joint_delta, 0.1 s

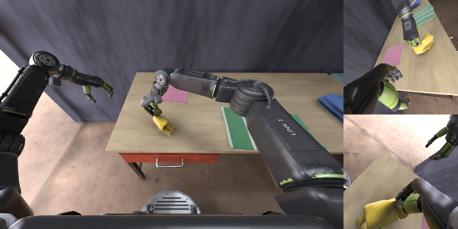R joints 87 5 -92 69 97 -62 -23, 503 95 907, 1 -18 -98, 10 98 -18, 0, tips 13 42 124, 21 53 126, 4 55 124, -12 49 122, -28 50 110. L joints 64 53 -39 72 94 -87 -48, 545 351 976, 0 -1 -100, -50 87 -1, 60, tips 15 -9 124, 21 -84 125, 4 -84 125, -13 -84 122, -28 -87 109. Torso joints 391. Base. Head 0 49. Camera 102 3 1357, 66 0 -75, 0 -100 0

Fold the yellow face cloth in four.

R488456491454488501499501t506533483i498478490m501493497r500500500l500500500 L501512506483506485472499t500499500i500500500m500500500r500500500l500500500 B500500500
